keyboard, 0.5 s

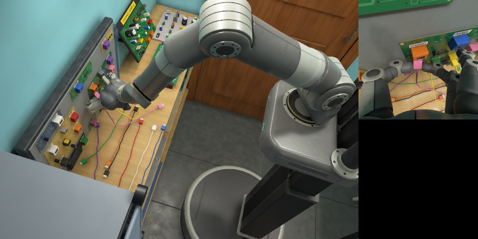R -205 907 689, -63 67 40, 54 0 84, 13, tips 0 -21 158, 30 96 176, 0 15 159, -30 95 176. Base. Camera 1946, 10 83 56, 99 -11 0

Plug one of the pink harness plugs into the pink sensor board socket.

> d10 r10 s4 q2 x13
